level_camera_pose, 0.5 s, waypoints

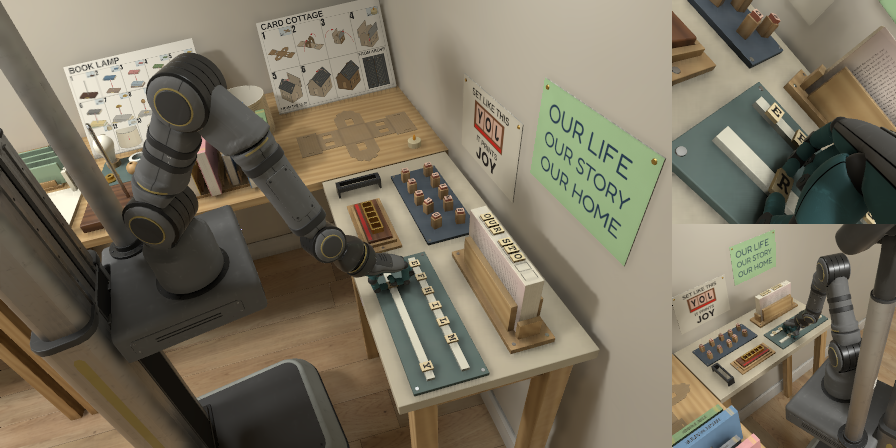R 9 704 601, 5 100 1, 98 -5 21, 8, tips 14 24 89, 15 52 90, 6 36 60. Base. Camera 713, -10 65 75, 99 15 0
R502676400505600501598495521008t500500500i500500500m500500500 B500500500

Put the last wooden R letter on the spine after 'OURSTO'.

R503670400505600501598495521000t500505499i501494499m500500495
